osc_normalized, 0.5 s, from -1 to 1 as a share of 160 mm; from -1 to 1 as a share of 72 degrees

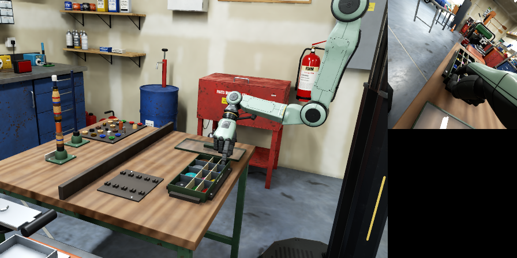R 468 17 26, 1 5 -100, 24 97 5, 0, tips 42 93 113, 36 132 146, 7 48 77, -14 45 71. Base. Camera 396 1270 562, 16 -93 -32, -98 -19 5

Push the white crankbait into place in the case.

[0.029, 0.009, -0.019, -0.005, -0.001, 0.039, 1.00, 0.000, 0.000, 0.000, -0.001, 0.008, 0.001, 0.000, 0.000, 0.000, 0.000, 0.000, 0.000, 0.000, 0.000, 0.000]
